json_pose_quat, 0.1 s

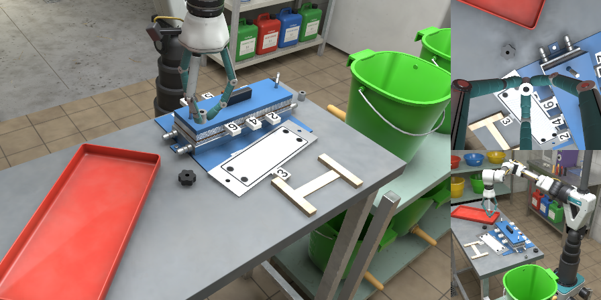R 522 -383 136, -1 1 -100, -44 90 1, 14, tips 0 -13 199, 12 7 199, -12 7 199. Base. Camera 987 -841 587, -51 58 -63, 72 69 7
{"arm": {"position": [0.522, -0.383, 0.136], "rotation": [0.004, 0.223, -0.975, -0.004], "gripper": 0.014, "thumb": [0.000, -0.013, 0.199], "index": [0.012, 0.007, 0.199], "middle": [-0.012, 0.007, 0.199]}, "base": [0.000, 0.000, 0.000]}

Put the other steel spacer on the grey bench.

{"arm": {"position": [0.575, -0.412, 0.106], "rotation": [0.000, 0.223, -0.975, 0.000], "gripper": 0.000, "thumb": [0.000, -0.003, 0.196], "index": [-0.002, 0.000, 0.194], "middle": [0.004, -0.003, 0.192]}}
